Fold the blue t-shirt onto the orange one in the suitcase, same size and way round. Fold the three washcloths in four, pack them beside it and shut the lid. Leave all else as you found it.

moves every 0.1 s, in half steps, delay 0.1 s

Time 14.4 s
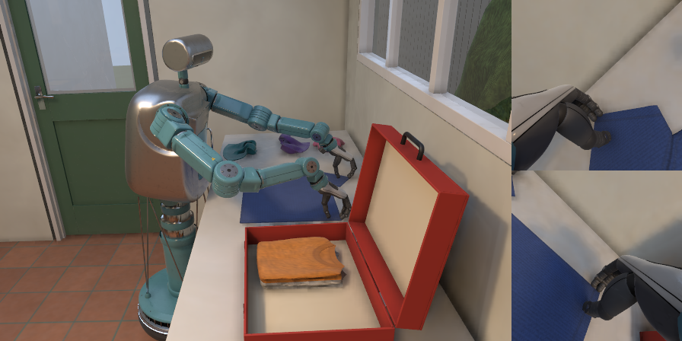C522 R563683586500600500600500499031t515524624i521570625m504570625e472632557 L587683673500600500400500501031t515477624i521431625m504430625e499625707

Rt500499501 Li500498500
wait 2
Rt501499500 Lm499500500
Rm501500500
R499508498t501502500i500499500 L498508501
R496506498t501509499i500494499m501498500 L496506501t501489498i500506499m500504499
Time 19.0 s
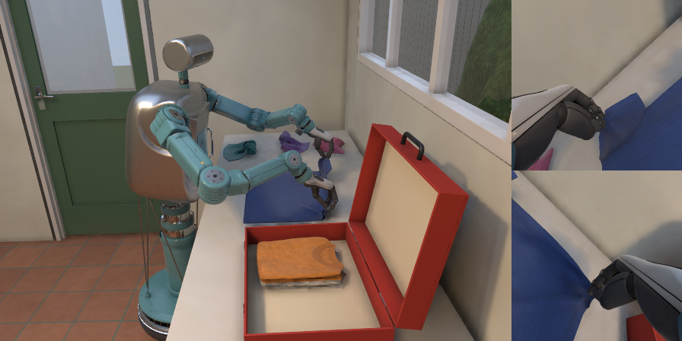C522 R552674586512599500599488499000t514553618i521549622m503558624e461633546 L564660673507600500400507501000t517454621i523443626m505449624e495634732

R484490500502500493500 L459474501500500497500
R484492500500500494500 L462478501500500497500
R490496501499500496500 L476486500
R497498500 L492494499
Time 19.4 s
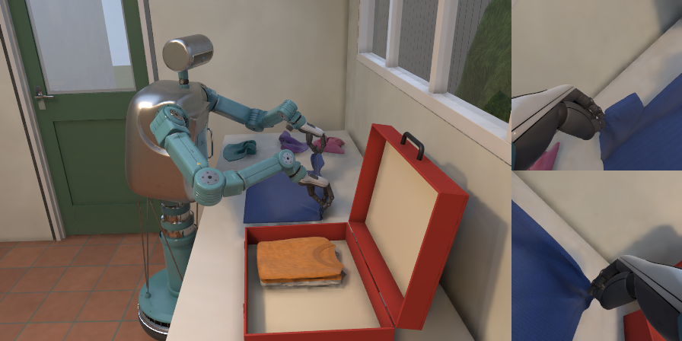C522 R549672586516599500599484499000t514553618i521549622m503558624e457633544 L556655673510600500400510501000t517454621i523443626m505449624e494635734

L500500500500500500500
hold
hold
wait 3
R493498501 L482494500500500497500e498498510
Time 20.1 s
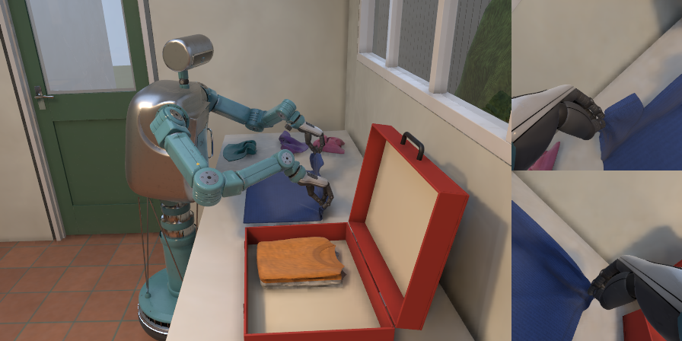C522 R549672586516599500599484499000t514553618i521549622m503558624e457633544 L556655673510600500400510501000t517454621i523443626m505449624e494635734

R487496500 L463488500e495500515
R483494499500500497500 L453488501499500496500e492506515
R483496499 L455492499499500496500
R484500500500500497500 L456500501502500496500
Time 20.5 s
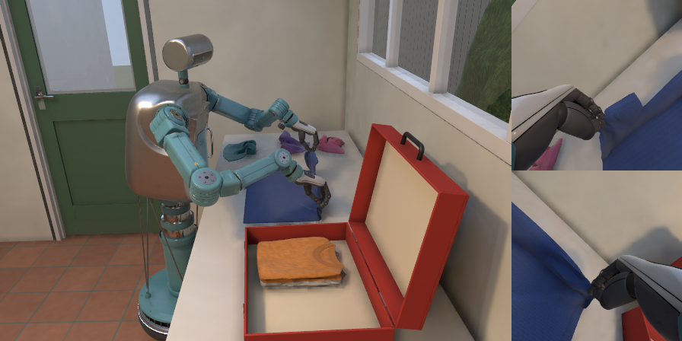C522 R546671586518598500598482499000t514553618i521549622m503558624e455632542 L548653673513599500401513501000t517454621i523443626m505449624e493636737

R484500500 L455502499502500496500
R484502500500500497500 L455508499500500497500
R484504500 L456512501499500496500
R484506500 L457516502
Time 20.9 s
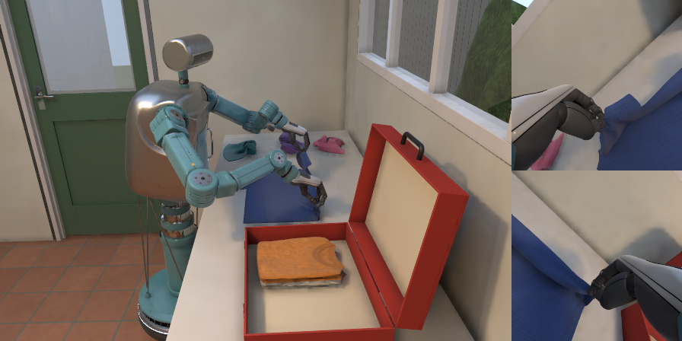C522 R544672586519598500598481499000t514553618i521549622m503558624e453632541 L540654673516599500401516501000t517454621i523443626m505449624e491638739

R484506500499500498500 L456520501500500497500
R484508500500500497500 L457524499500500497500
R484510500500500497500 L459526498500500494500
R484508500 L460528500e483516511
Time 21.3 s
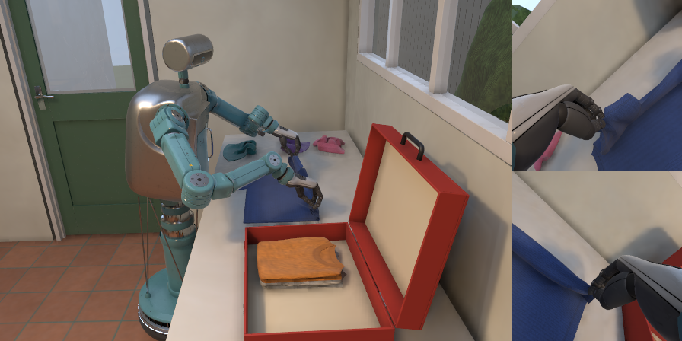C522 R540673586521598500598479499000t514553618i521549622m503558624e449632539 L530659673519598500402519501000t517454621i523443626m505449624e486644741

R484510500499500498500 L462530501500500497500e483516511
R487512500500500497500 L462534501500500497500e481518511
R487512500 L463536500500500497500
R487512500500500497500 L466534500500500497500
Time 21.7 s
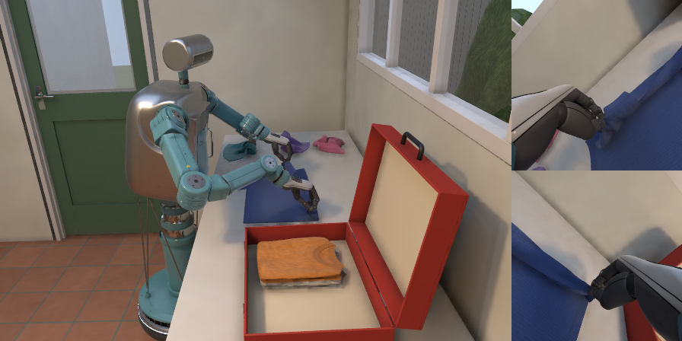C522 R537676586522597500597478499000t514553618i521549622m503558624e446633538 L522666674522598500402522501000t517454621i523443626m505449624e482648744

R489512499 L469536500500500497500
R490514501 L470534499500500497500
R490512501500500497500 L470534499500500497500
R490512501 L473534499
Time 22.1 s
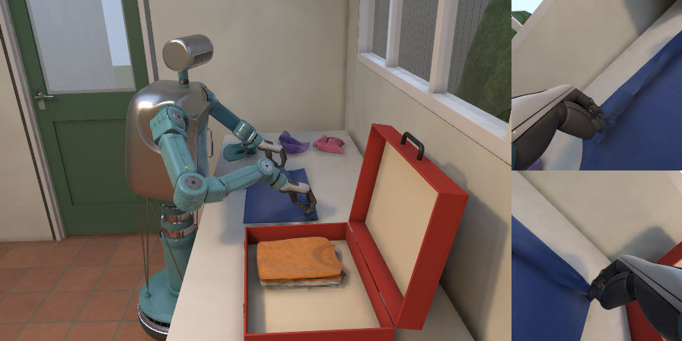C522 R535678586524597500597476499000t514553618i521549622m503558624e444634538 L515673674524597500403524501000t517454621i523443626m505449624e477652745

R493512504500498497500e487514503 L476534500500500497500
R498508513500496497500e475560529 L477534501
R494512502500500497500e453598556 L480532501
R491512489500504500500e458576546 L488520502
